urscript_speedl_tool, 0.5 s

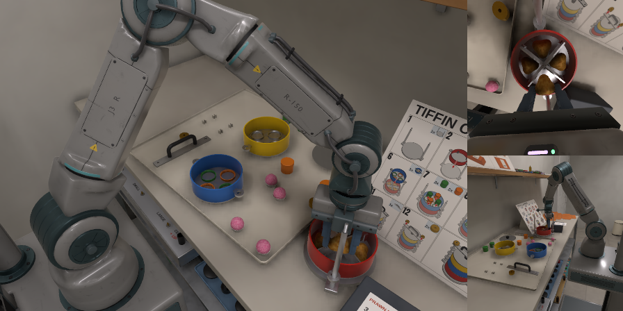R 174 575 410, 1 100 -5, 92 -3 -39, 39. Base. Camera 668, -3 64 77, 100 5 0

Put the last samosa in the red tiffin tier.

speedl(in_tool([-0.004, 0.006, 0.009, 0.00, -0.01, 0.00]), a=5)
rq_move(168)
set_base([0.000, 0.000, 0.000])
